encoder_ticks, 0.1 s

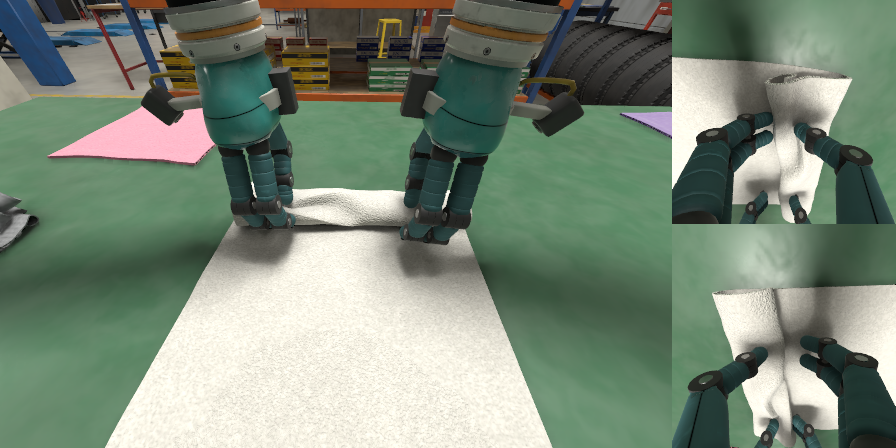R joints 98 50 -100 112 -94 57 86, 405 -87 857, 4 10 -99, -100 6 -4, 35, tips 0 -27 145, 12 26 146, -12 25 146. L joints 86 46 -83 106 -98 70 74, 419 62 855, 3 -11 -99, 100 -8 4, 22, tips 0 20 145, 12 -20 146, -12 -19 146. Torso joints 479. Base. Head 0 43. Camera 191 0 1038, 73 0 -68, 0 -100 0
3164,2615,905,3320,978,2701,3026,35,0,-27,145,12,26,146,-12,25,146,3022,2569,1098,3255,928,2844,2891,22,0,20,145,12,-20,146,-12,-19,146,479,0,0,2048,2048,2536

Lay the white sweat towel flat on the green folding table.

3172,2625,911,3332,986,2709,3027,35,0,-27,145,12,26,146,-12,25,146,3016,2570,1092,3264,905,2836,2903,23,0,20,145,12,-20,147,-12,-20,147,479,0,0,2048,2048,2536
